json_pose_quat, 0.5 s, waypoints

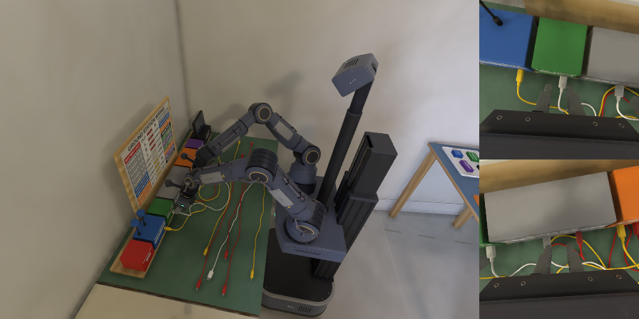R 616 31 80, 43 -3 -90, -8 -100 0, 26. L 617 190 80, 42 2 -91, 7 -100 1, 26. Base. Camera 252 860 988, 11 -76 -65, -98 -18 4
{"right": {"position": [0.616, 0.031, 0.080], "rotation": [0.009, 0.974, -0.038, 0.221], "gripper": 0.026}, "left": {"position": [0.617, 0.190, 0.080], "rotation": [0.005, -0.975, -0.035, -0.217], "gripper": 0.026}, "base": [0.000, 0.000, 0.000]}

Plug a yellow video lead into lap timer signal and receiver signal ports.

{"right": {"position": [0.578, -0.082, 0.080], "rotation": [0.060, 0.953, -0.190, 0.229], "gripper": 0.020}, "left": {"position": [0.579, 0.224, 0.081], "rotation": [0.041, -0.956, -0.195, -0.213], "gripper": 0.020}}
